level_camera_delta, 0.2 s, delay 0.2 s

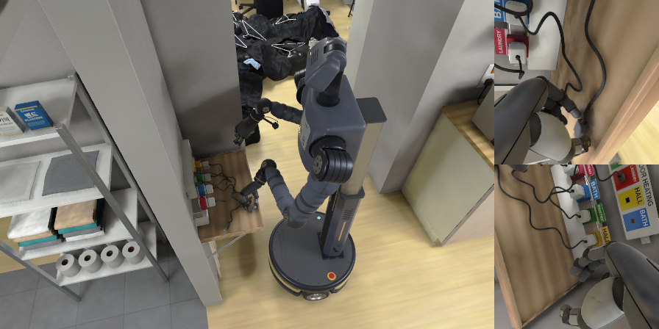R -96 1220 1151, -26 93 26, -69 0 -72, 42, tips 15 18 124, 24 76 126, 6 75 125, -10 40 66, -21 39 60. L -72 1372 848, 4 78 -62, 100 1 8, 14, tips 14 -26 124, 15 -68 125, 6 -44 75, -10 -40 66, -22 -39 59. Base. Camera 1385, -5 78 63, 100 6 0

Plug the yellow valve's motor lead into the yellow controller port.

R500500500t501500500i500500500m500499500r500500500l500500500 L500502499500500500492t501494500i500504500m500500500r500500500l500500500 B500500500
